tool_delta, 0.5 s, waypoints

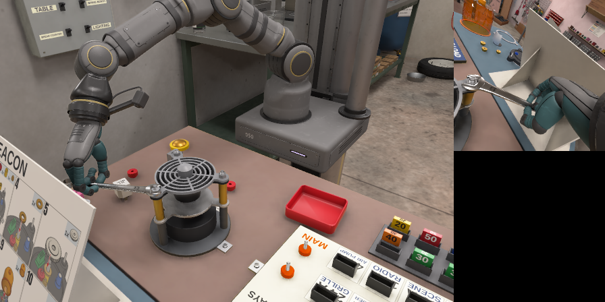R -220 340 436, 14 98 -12, -31 -8 -95, 0, tips 12 28 90, 16 46 91, 5 27 69. Base. Camera 470, -1 52 85, 100 2 0

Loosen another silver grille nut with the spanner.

R508518503504502477501t506521488i504482485m500500500 B500500500
